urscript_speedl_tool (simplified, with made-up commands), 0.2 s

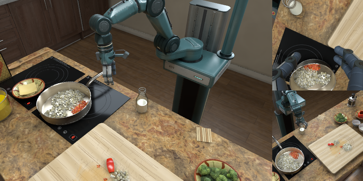R -104 572 737, 12 99 -10, -15 -8 -98, 60, tips 0 -38 122, 10 36 123, -10 36 123. Camera 816, 0 66 75, 100 0 0

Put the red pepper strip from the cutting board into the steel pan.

speedl(in_tool([0.015, 0.183, 0.140, -0.22, 0.15, 0.84]), a=5)
rq_move(106)
set_thumb([0.000, -0.002, 0.005])
set_index([0.000, 0.000, 0.000])
set_middle([0.000, 0.000, 0.000])
